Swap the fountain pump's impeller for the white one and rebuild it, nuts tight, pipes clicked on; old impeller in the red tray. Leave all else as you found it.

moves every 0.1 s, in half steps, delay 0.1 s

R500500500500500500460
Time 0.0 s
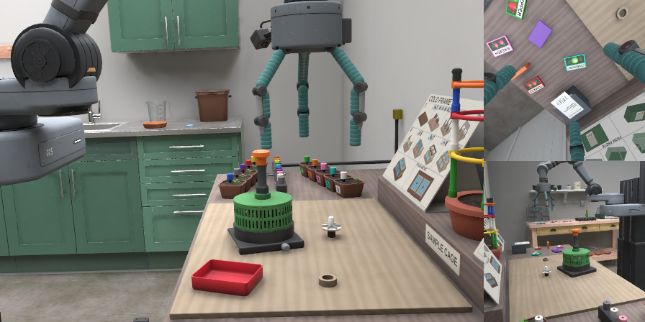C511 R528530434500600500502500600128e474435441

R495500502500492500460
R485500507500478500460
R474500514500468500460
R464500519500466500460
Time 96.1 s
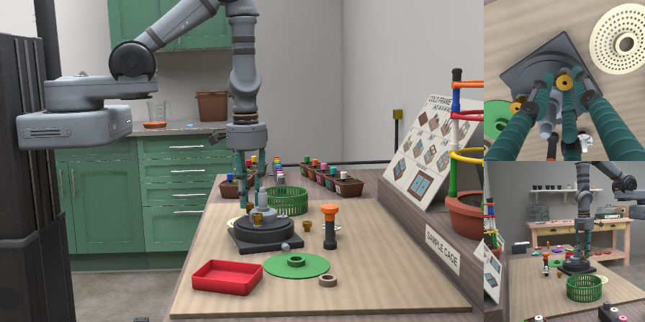C511 R505585561500600500471500596030e497452560

R500500500500604500500
R500500500501604498500
R500500500501598498489e504500506
R500500500503560499500
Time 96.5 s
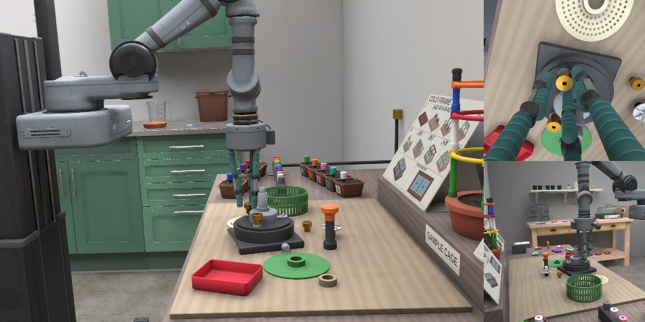C511 R504585561500600499547500588030e497453561

R501502503502522501500
hold
R501502498500494500500
R500502500500460500500
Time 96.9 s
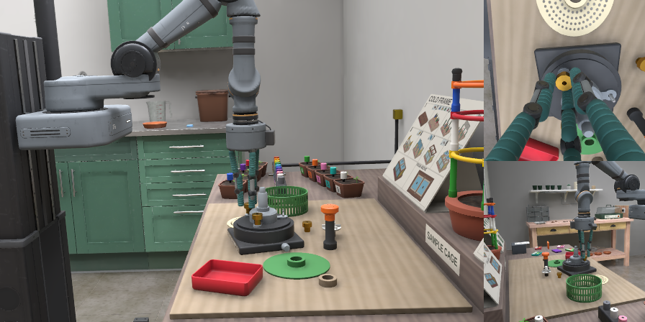C511 R505585561500600500562500578025e498452561

R500502500500424500494
R500502500500406500500
R500502500500406500500
R500502500500406500500
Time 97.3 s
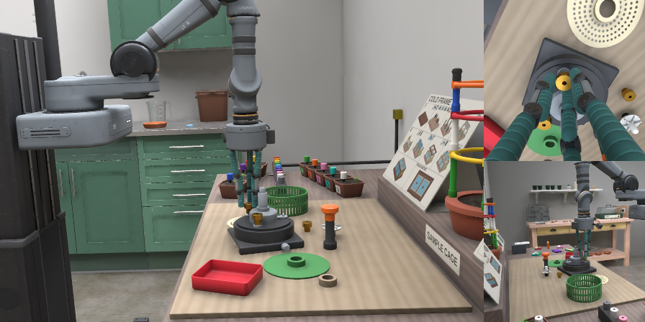C511 R505585561500600501511500599024e498452561

R500500500500406500500
R500500500501408498500
R500500500501414498500
R500498500500448500500
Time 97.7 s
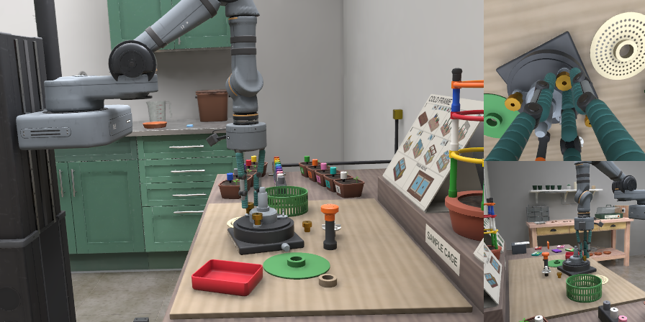C511 R505585561500600501444499583024e497453560

R500496500500482500500
hold
hold
hold
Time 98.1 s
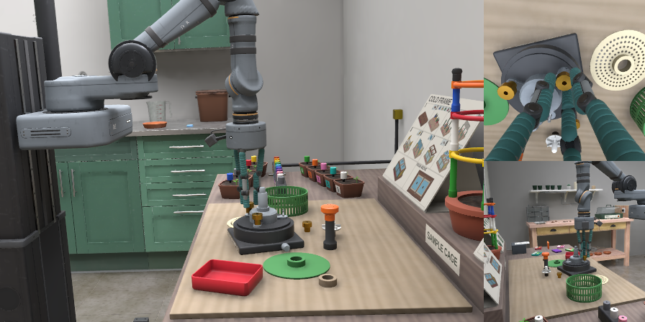C511 R505584561500600501432499573024e496452560

R500500500500502500510
R500502500500502500506
R500510500
R498518499500500500492
